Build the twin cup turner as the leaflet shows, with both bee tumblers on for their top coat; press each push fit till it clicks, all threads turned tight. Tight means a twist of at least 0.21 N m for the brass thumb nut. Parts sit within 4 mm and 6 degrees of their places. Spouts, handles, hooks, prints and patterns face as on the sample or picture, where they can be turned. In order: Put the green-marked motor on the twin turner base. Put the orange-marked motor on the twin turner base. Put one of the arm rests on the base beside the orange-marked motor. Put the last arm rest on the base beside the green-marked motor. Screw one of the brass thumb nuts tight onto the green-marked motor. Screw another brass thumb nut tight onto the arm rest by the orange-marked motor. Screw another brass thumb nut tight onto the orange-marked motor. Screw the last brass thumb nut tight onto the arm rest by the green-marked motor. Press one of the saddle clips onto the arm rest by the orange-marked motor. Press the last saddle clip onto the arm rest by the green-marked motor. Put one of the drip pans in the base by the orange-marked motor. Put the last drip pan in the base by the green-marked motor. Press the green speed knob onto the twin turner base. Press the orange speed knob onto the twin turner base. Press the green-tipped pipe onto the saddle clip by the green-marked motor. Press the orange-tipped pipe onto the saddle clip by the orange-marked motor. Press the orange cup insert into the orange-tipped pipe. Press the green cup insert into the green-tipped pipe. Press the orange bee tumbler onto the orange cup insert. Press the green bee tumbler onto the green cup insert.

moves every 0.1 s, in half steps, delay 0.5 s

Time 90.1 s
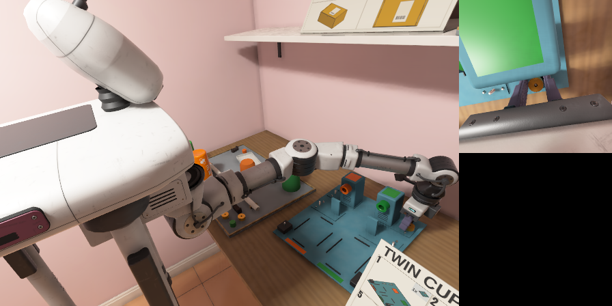C528 R617665406488598517581500558030e537597420

R479500535
R476500521
R486500495
R507500471
R521500465
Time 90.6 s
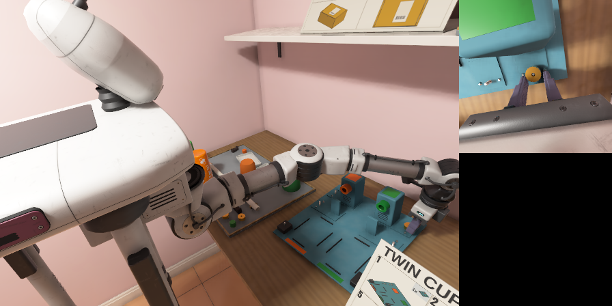C528 R621665402487598517582500558031e540598413

R524500479
R513500504
R493500529
R478500537
R476500521e482488538
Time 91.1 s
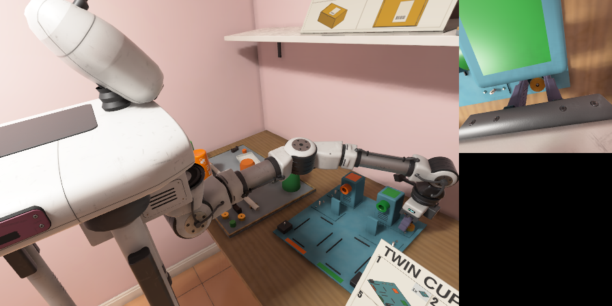C528 R618665405488598517581500558031e538596418

R487500496e494488513
R508500470e511500478
R521500465e520504459
R523500480e519508461
R513500504
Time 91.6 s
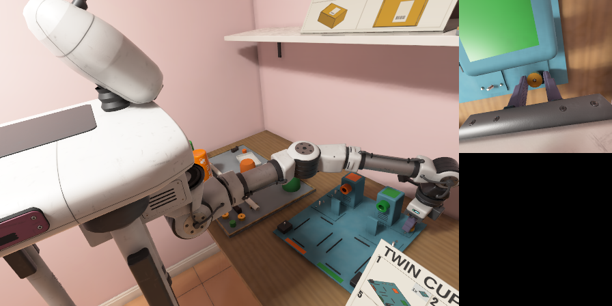C528 R618665405487598517582501558031e538597418

R493500529
R478500537
R476500521
R487500496
R507500471
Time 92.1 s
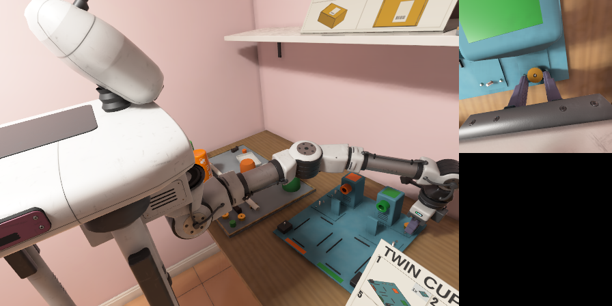C528 R620665402488598517582500558030e540597414

R518500462
R513500471
hold
R498500490
hold
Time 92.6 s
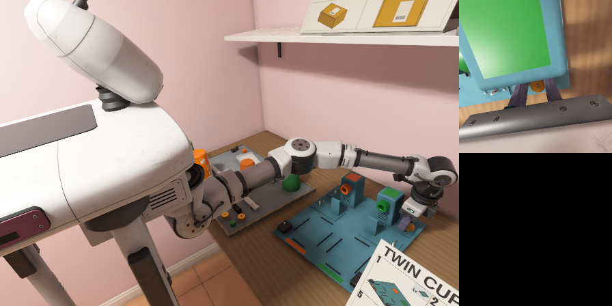C528 R617665406488598517581500558031e537596420

R501500493
R508500500
R509500511
R493500529
R478500534e480486541
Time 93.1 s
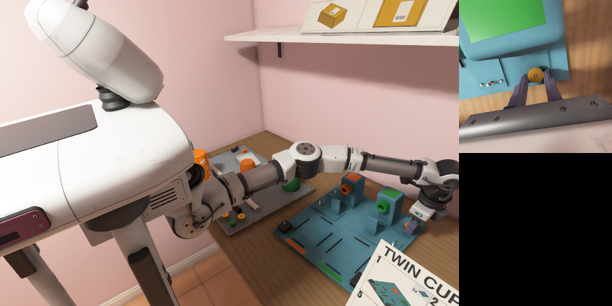C528 R620665402488598518581499558031e540597415

R474500523
R484500497
R505502470
R522502463
R526500477
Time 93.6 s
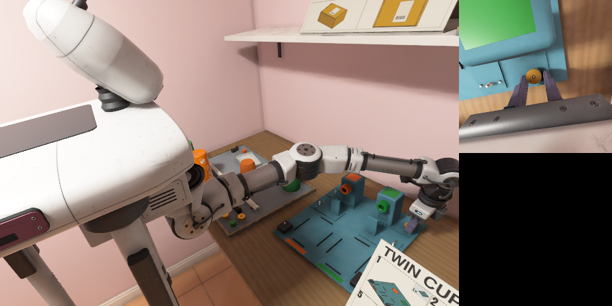C528 R619665404487598517582501558031e540598415

R516500503
R493500529
R478500537
R476500521
R487500497e494490513
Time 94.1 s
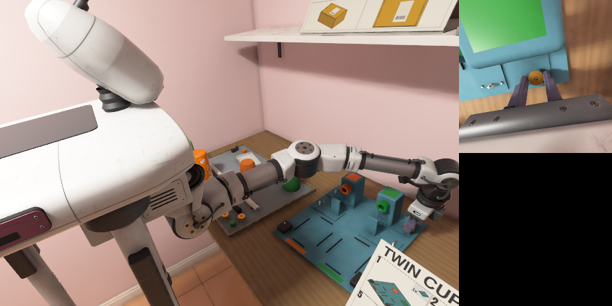C528 R620666402487598518581500558030e539597416

R507500471e510496480
R521500465e520504459
R524500479
R516500501
R501500517
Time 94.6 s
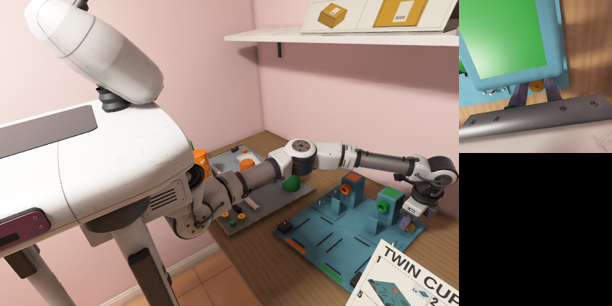C528 R617666406488598517581500558030e537597420

R493500520500496500500
R490500515500490500500
R492500506501488499500
R495500503501492499500
R499500499
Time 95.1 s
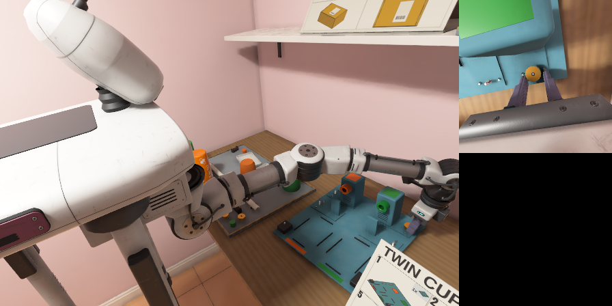C528 R621665402487598517582501558031e541598413

hold
R501500499500500500470
R500500500
hold
hold
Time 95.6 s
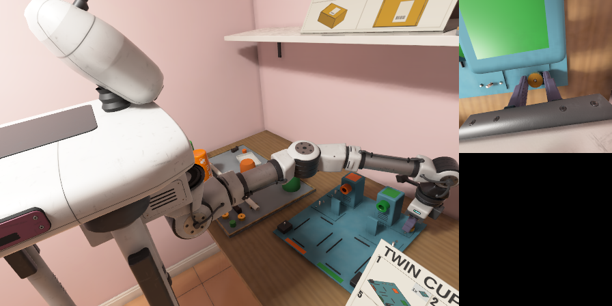C528 R619665404487598516577500564030e539597416

hold
hold
R500500500500502500500
R500500500500510500500
R500500500500518500500
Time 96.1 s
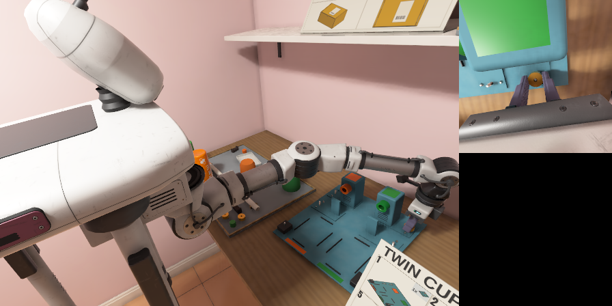C528 R619665404487598516577500563027e539597416

R500500500500520500500
R500500500500518500500
R500500500500516500500
R500500500500512500500
hold
R500500500500504500500
hold
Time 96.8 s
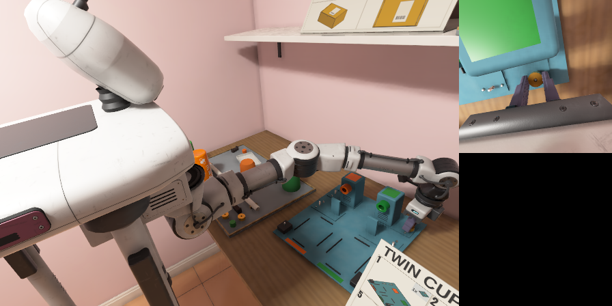C528 R619665404488598518584500555026e539597417

hold
R500500500500508500500
R500500500500514500500e500494503
hold
R500500500500506500500
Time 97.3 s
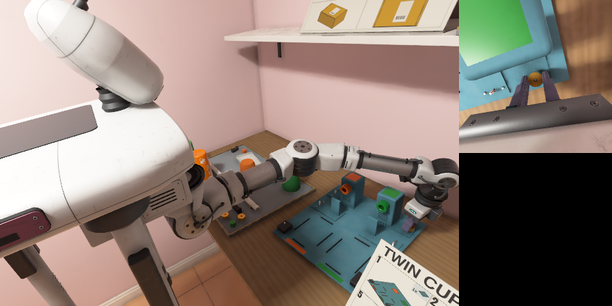C528 R619665404490598518587500549026e538597418

hold
hold
R500500500500502500516
hold
hold
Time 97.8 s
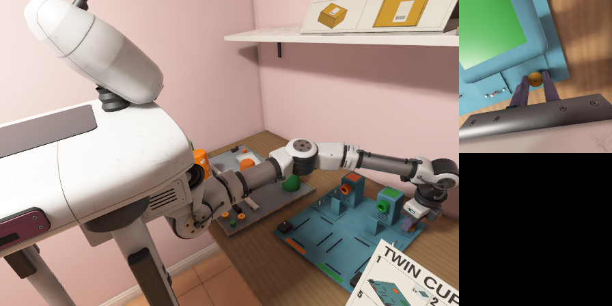C528 R619665404491598519590500544026e538596418

hold
hold
hold
hold
hold
R497474497
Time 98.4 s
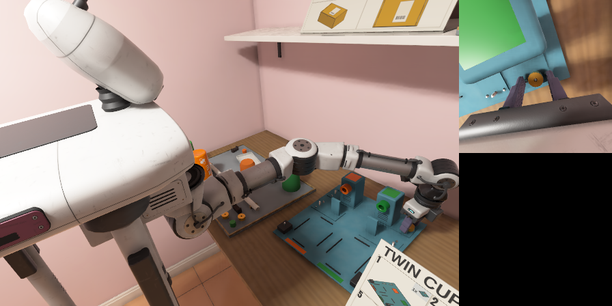C528 R619665404491598519590500543042e538596419

R491448495
R478430489497502500500e486456519
R459428480496504502500e475446531
R435438471490510502500
R412452467485516502500
R390470477479522503500e429478589
R378484490476526503500e411486597
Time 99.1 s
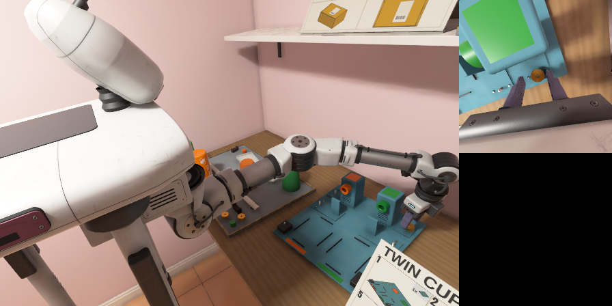C528 R618658403491598519590500543042e537593420

R373494510475528501500e399500598
R373500526475528501500e389514594
R376504540475528501500e378524589
R378508547474528499500e371532578
R382512551476528497500e364542569
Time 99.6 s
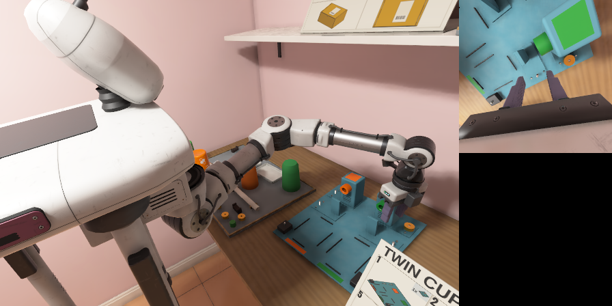C528 R596645397492599508596505529042e525583436

R384516552476526497500e360548555
R384520552474526496500e354556541
R382522551476526494500e347560527
R381524549483520495500e350554511
R380524548489512498500e354538496
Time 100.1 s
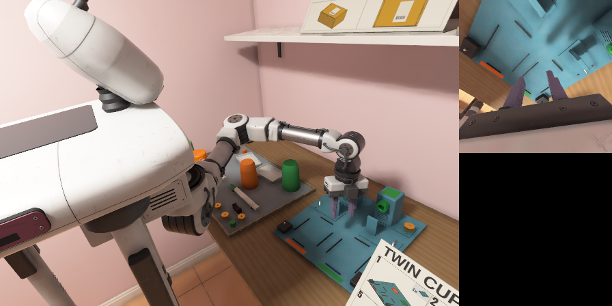C528 R563646406493599488600507502042e494586460

R379522545e353524484
R379520542
R387514536
R401508530e388508457
R423504520e411500461
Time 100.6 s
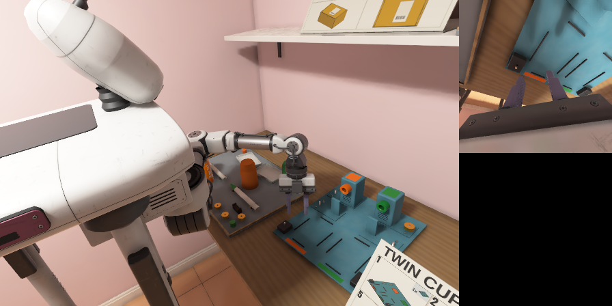C528 R532651419493595471598501481042e455599469

R446502513e439500470
R471502509e466500484
hold
hold
R503498500500500500500
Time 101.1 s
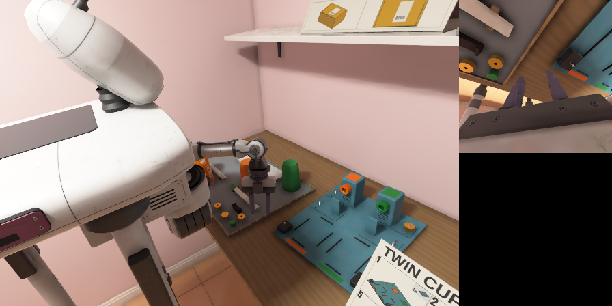C528 R502655429493595470598500480042e419604461

R500500500
R500500500 B499504500
B496511500
B493518500
B491525500
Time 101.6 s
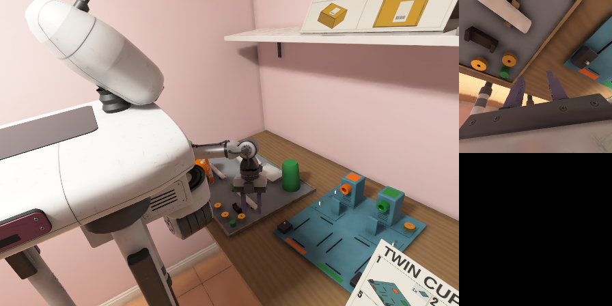C528 R497655430493595470598501479042e411604457

B489531500
B487536500
B486539500
B486540500
B486539500
B487537500
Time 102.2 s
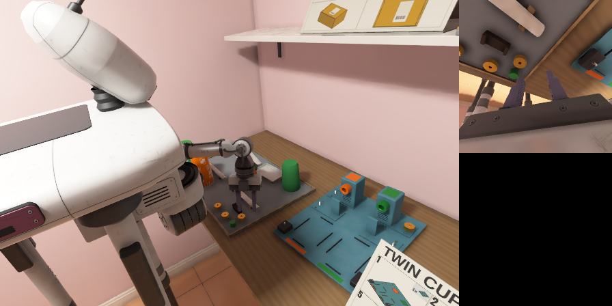C528 R492655435493595470598501479042e405604462

B488534500
B490529500
B492524500
B494517500
B496509500
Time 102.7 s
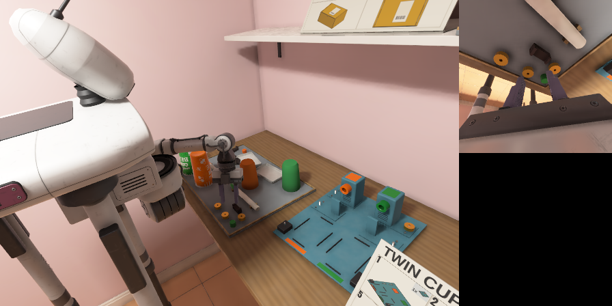C528 R475655450493595469598501479042e389604476

hold
hold
hold
hold
hold
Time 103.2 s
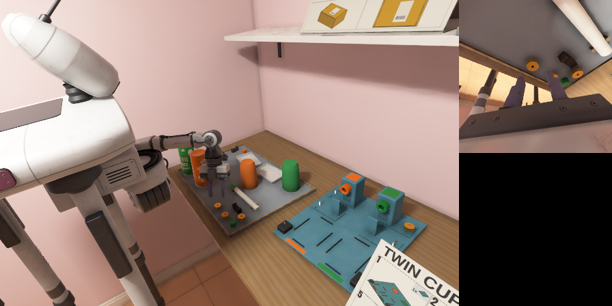C528 R464655460493595469598500479042e377604486

hold
R501502501
hold
hold
hold
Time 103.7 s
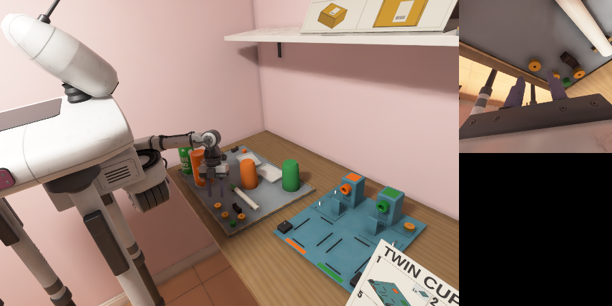C528 R463655460493595469598500479042e377604486

R498518496
R498536493
R500542494501502499500
R500538494
R498532496
R500524497
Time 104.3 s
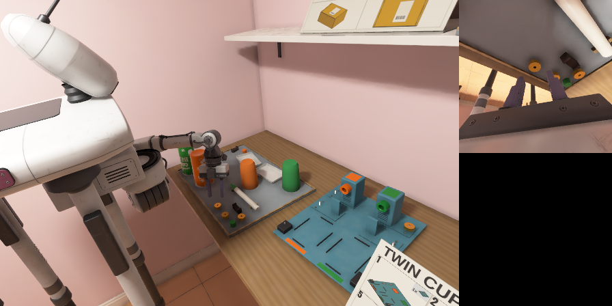C528 R463655460493595470598501479042e377605487

R500512500
hold
hold
R500500500500500500460
R500500500500500500460
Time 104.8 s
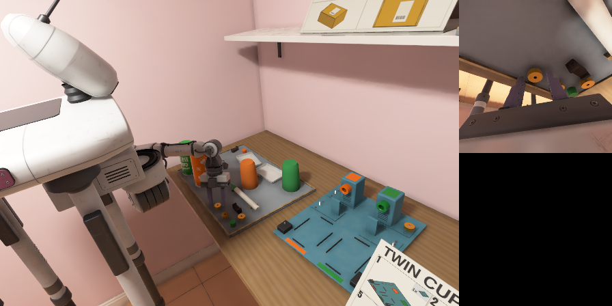C528 R463666459493595470598500479042e376610486

R500500500500500500460
hold
hold
R500500500500500500472
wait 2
R503476500e504482504
R510450498e510470509
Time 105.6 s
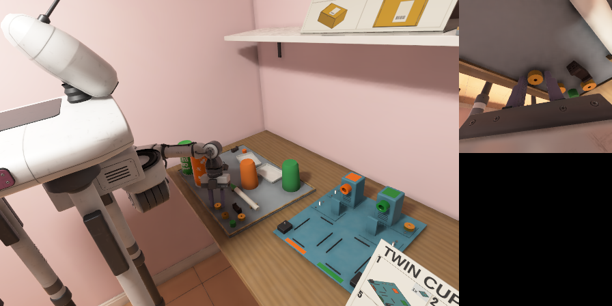C528 R463666459493595470598500479028e376611486

R525436496e527466518
R545436495
R575448491499496501500
R600464487500492500500
R617478483500488500500
R625488483499484499500e625478528
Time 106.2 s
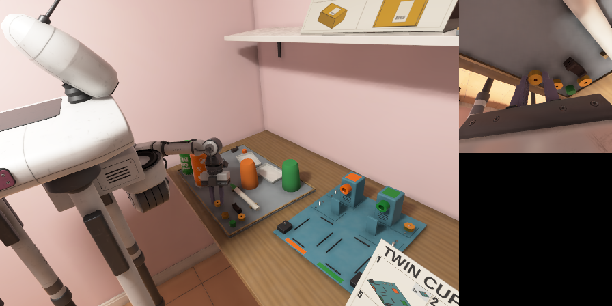C528 R464661459493595470598500479026e377608487

R629492484500482497500e623476518
R629494484501482499500e624480509
R629496484501482499500e620488500
R631498485501482499500e620494492
R631502485501482499500e612496485
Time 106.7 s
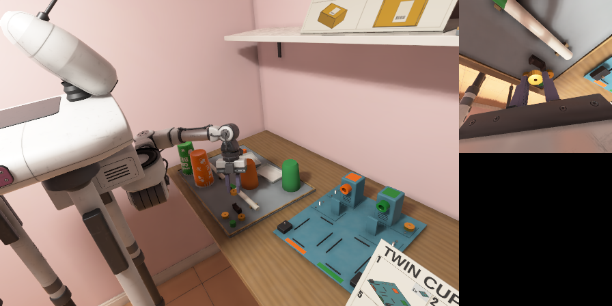C528 R485649456494595470599501484026e401602496

R629508484500484497500e616498475
R628514483500488497500e612506468
R624520484e607508461
R610530485501496499500e600514457
R591536488e581520460
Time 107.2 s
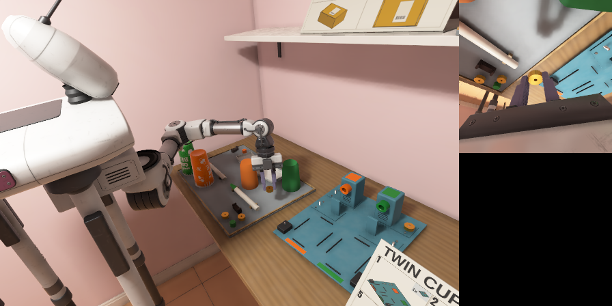C528 R520647451499595469600501500026e434597498

R562540494e552522472
R534540498e530520484
R514524502e511510494
hold
R499500501
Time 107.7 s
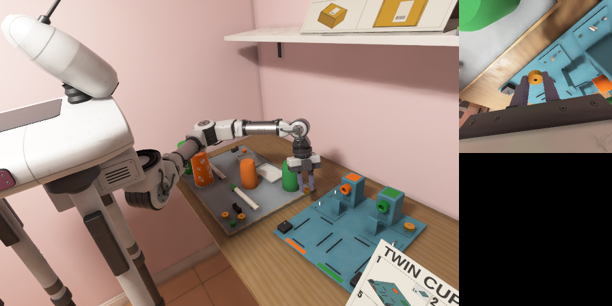C528 R553651446502595469600501508026e464599489

hold
hold
hold
R500502500
R499506499
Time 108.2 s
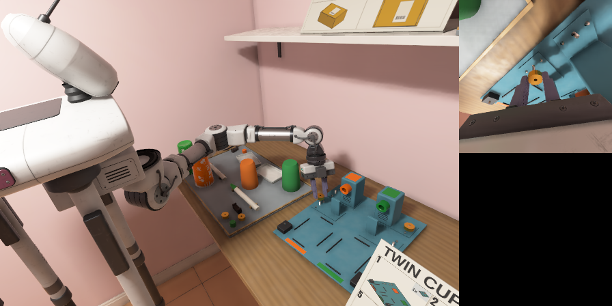C528 R562658444503595469600500509026e472602484

R498510496
R500510497
R500508500
R500508500
R500508500
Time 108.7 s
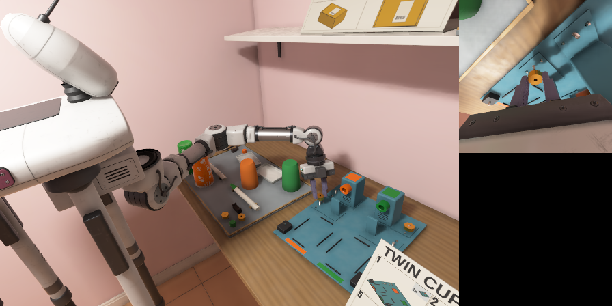C528 R562659444503595469600500509026e472602485

R500508500
R500510500
R500510500499500501500
R500510500
R501510499
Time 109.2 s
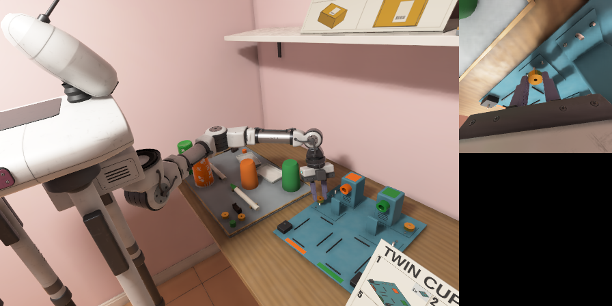C528 R562661444503595469600500509026e472604485

R501508499
R500504497
hold
hold
R500500500
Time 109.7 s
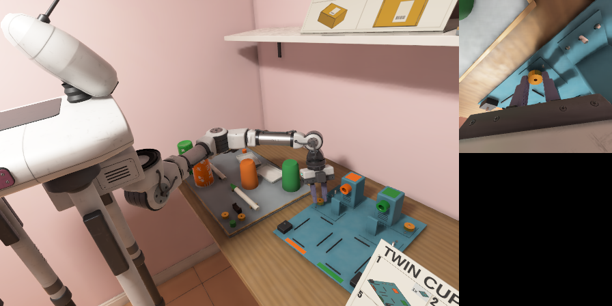C528 R562664444502595469600501509026e472605484

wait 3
R500500500500500500510
R500500500500500500504
R501502501
R500504508
R498506514
R492504512
R490500502
R495498479
